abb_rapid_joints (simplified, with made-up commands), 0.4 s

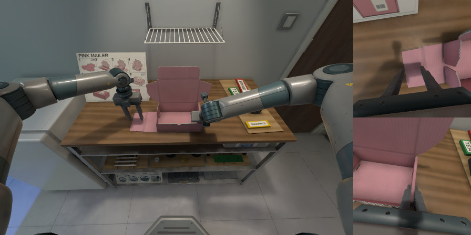R joints 91 31 -116 119 -138 71 -78, 635 -129 38, 56 0 -83, 0 -100 0, 9. L joints 84 39 -96 88 -92 77 -130, 664 235 31, 0 -6 -100, 0 -100 6, 58. Torso joints 681. Base. Head 0 47. Camera 136 1 605, 68 0 -73, 0 -100 0
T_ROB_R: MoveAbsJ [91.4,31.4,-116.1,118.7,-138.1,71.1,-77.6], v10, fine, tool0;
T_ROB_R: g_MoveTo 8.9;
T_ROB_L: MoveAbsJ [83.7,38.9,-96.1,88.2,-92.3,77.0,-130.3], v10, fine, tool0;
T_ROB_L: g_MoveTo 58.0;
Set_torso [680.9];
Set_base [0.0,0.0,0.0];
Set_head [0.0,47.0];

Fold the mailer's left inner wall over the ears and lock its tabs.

T_ROB_R: MoveAbsJ [91.4,31.4,-116.0,118.7,-138.2,71.1,-77.5], v10, fine, tool0;
T_ROB_R: g_MoveTo 0.0;
T_ROB_L: MoveAbsJ [83.1,38.9,-96.3,88.1,-93.1,76.4,-130.2], v20, fine, tool0;
Set_base [-0.1,0.0,0.0];
